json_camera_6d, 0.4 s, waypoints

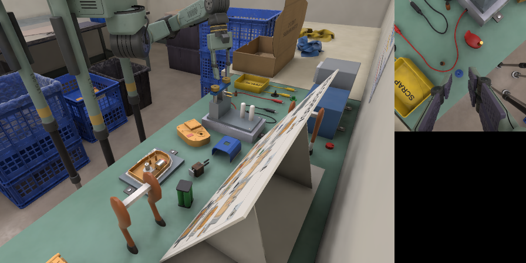R 96 -226 946, 11 93 34, -97 17 -15, 30. Base. Camera 461, -3 -81 -58
{"arm": {"position": [0.096, -0.226, 0.946], "rotation": [0.200, 0.317, -0.927, -0.974, 0.169, -0.152], "gripper": 0.030}, "base": [0.000, 0.000, 0.000]}

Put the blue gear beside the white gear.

{"arm": {"position": [0.102, -0.178, 0.987], "rotation": [0.202, 0.302, -0.932, -0.974, 0.159, -0.160], "gripper": 0.030}, "base": [0.000, 0.000, 0.000]}
